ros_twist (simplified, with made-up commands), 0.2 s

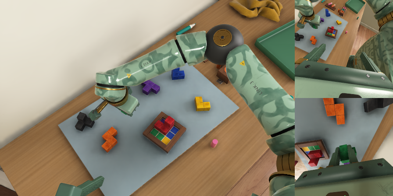R 567 -240 94, 4 -20 -98, 100 1 4, 24. L 357 20 347, -12 -73 -67, -99 7 11, 110. Base. Camera 266 57 848, 30 -42 -86, -83 -55 -2

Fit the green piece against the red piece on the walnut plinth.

right_twist: {linear: {x: -0.076, y: -0.007, z: 0.037}, angular: {x: 0.72, y: -0.05, z: -0.04}}
right_gripper: {position: 0.021}
left_twist: {linear: {x: 0.000, y: 0.000, z: 0.000}, angular: {x: 0.00, y: 0.00, z: 0.00}}
left_gripper: {position: 0.110}
cmd_vel: {linear: {x: 0.000, y: 0.000}, angular: {z: 0.00}}
